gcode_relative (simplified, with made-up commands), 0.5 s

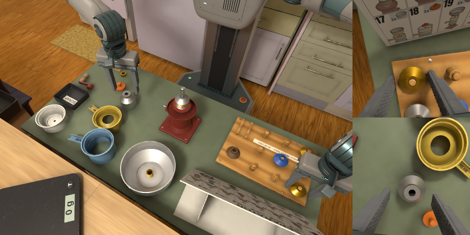R 562 -171 92, 0 0 -100, 35 -94 0, 76. L 579 513 21, 0 0 -100, 1 -100 0, 63. Base. Camera 970 275 716, -51 -28 -82, -50 87 2

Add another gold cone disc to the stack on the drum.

T2 G91 G1 X1.0 Y-0.9 Z0.2 A0.0 B0.0 C0.0 S43.6
